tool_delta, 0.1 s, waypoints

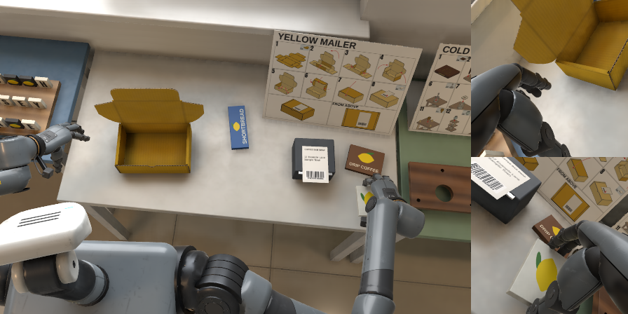R 404 1230 360, 1 100 1, 2 -1 100, 84, tips 16 -3 124, 28 97 125, 6 98 125, -17 99 121. L -461 1171 483, 0 100 -2, -49 -1 -87, 96, tips 17 13 122, 29 -106 123, 6 -107 125, -18 -107 121. Base. Camera 1298, 1 93 37, 100 -1 0

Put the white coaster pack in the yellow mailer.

R520500460500501492485t501521501i499490502m500495501r500496501 L499500500t500499500i500500500m500500500r500501500 B500500500
